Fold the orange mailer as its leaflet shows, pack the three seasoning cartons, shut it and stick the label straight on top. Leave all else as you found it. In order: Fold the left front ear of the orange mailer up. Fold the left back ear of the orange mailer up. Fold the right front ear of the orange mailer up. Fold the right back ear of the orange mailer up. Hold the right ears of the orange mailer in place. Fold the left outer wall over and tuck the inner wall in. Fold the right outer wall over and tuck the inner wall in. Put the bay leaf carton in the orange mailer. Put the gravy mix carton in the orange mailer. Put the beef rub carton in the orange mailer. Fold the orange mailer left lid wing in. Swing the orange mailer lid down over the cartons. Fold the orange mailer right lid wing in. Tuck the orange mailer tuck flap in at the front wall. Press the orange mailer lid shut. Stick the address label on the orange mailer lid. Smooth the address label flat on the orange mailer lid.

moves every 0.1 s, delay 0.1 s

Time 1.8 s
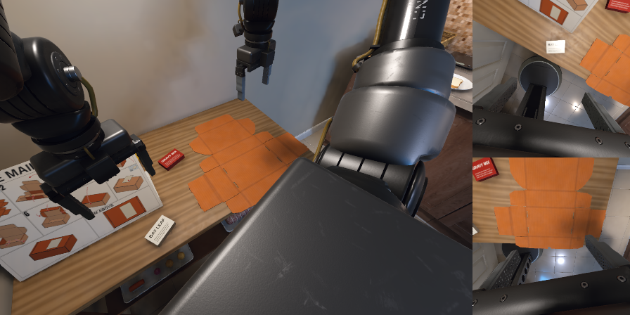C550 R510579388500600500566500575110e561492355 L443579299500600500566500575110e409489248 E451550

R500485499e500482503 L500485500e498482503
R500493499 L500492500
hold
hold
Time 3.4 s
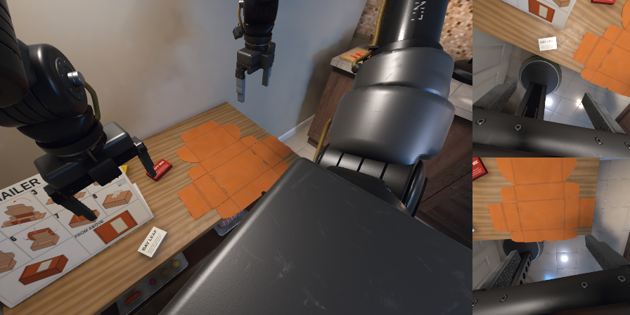C550 R510580388500600500566500575110e561492356 L443580299500600500566500575110e409490248 E451550

B500500445
B500500438
B500500433
R501500499 B500500429
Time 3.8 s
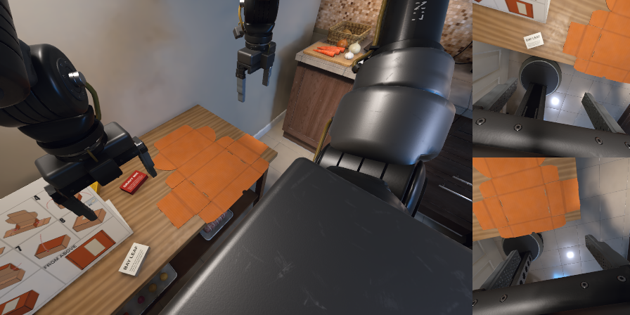C550 R510580388500600500566500575110e565492354 L443580299500600500566500575110e410490251 E451550

B500500425
B500500422
R501499500 B500500419
B500500416
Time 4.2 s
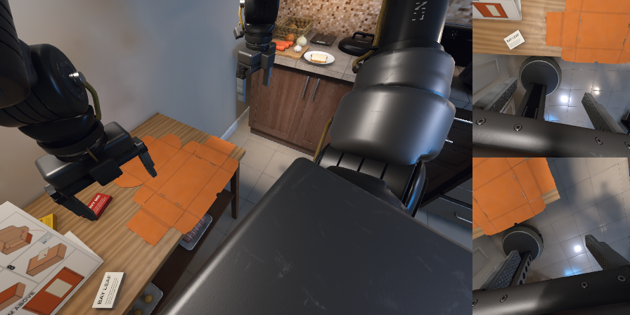C550 R510580388500600500566500575110e562493356 L443580299500600500566500575110e409490248 E451550

B500500414
B500500412
R501500499 L501499500 B500500411
B500500411
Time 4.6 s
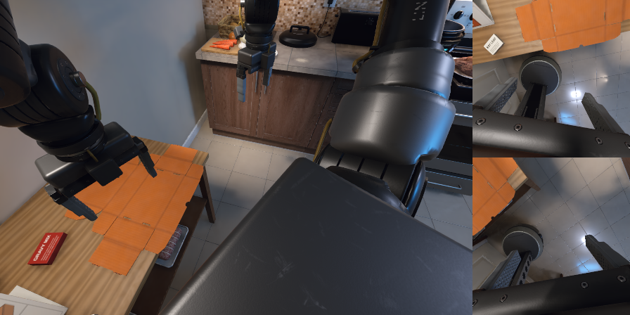C550 R510580388500600500566500575110e562493356 L443580299500600500566500575110e409490248 E451550

B500500411
L500500499 B500500411
B500500413
B500500414
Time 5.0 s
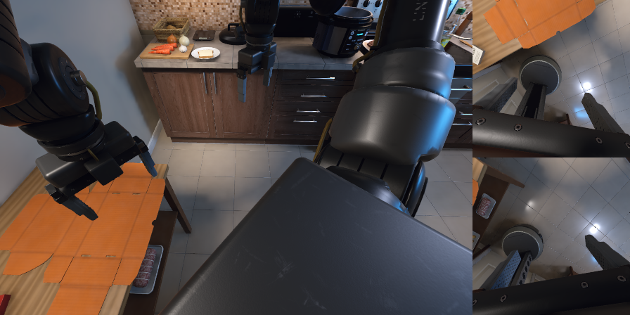C550 R510580388500600500566500575110e562493355 L443580299500600500566500575110e409490249 E451550

B500500416
B500500420
B500500423
R499499499 B500500427
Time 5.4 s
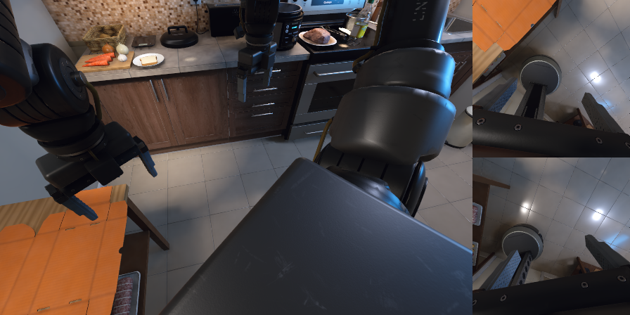C550 R510580388500600500566500575110e562493355 L443580299500600500566500575110e409490249 E451550

B500500430
L499500499 B500500434
B500500441
L499500499 B500500445
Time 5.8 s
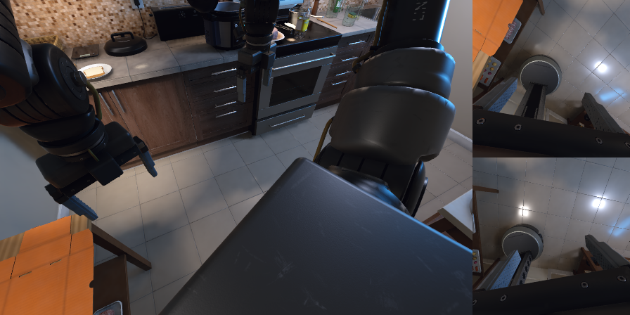C550 R510580388500600500566500575110e562493356 L443580299500600500566500575110e409490249 E451550

B500500451
R499500500 B500500457
B500500464
B500500470
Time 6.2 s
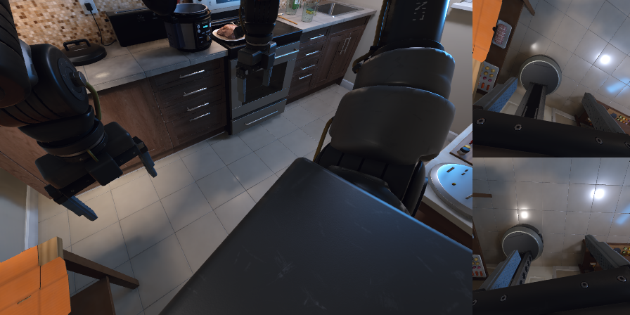C550 R510580388500600500566500575110e561493356 L443580299500600500566500575110e409490249 E451550

R498499499 L499500499 B500500477
B500500483
R498499499 B500500490
B501500496
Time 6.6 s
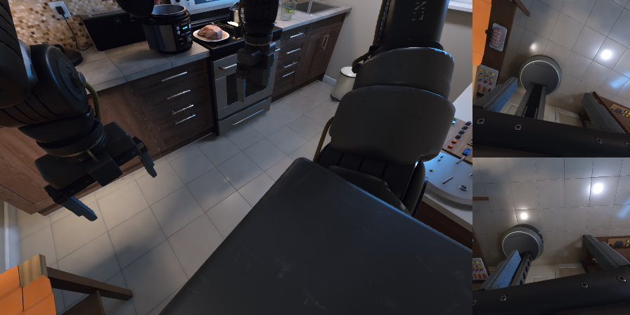C550 R510580388500600500566500575110e561492356 L443580299500600500566500575110e409490248 E451550

B508500500
R499500500 B521500503
L497500501 B535500504
B546500505
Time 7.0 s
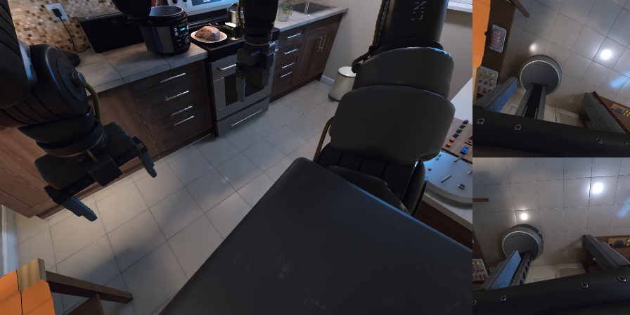C550 R509580388499600501566500575110e557493359 L442580299499600500566500575110e406490251 E451550

B554500506
B561500507
L500500500 B565501507
B567501507
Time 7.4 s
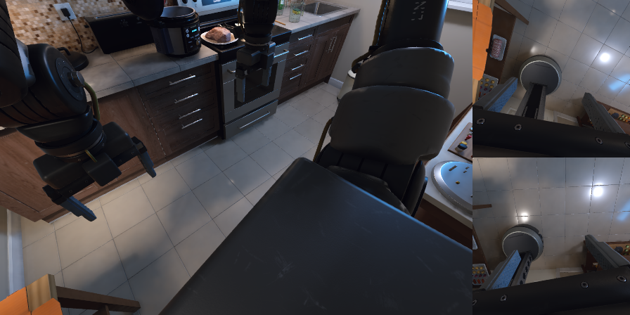C550 R510580388500600500566500575110e561492355 L443580299500600500566500575110e409489248 E451550

B563500506
B558500504
B550500505
B541500505
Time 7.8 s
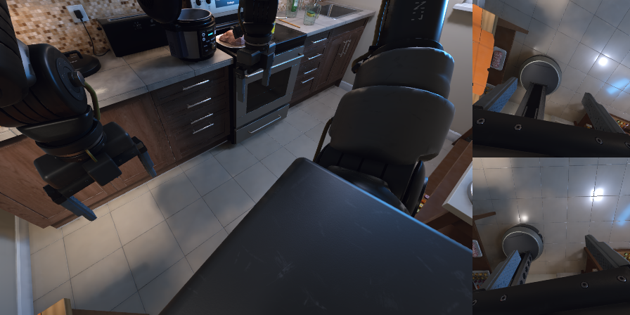C550 R510580388500600500566500575110e562492355 L443580299500600500566500575110e410490248 E451550

B529500503
B515500502
B504500504
B499500509
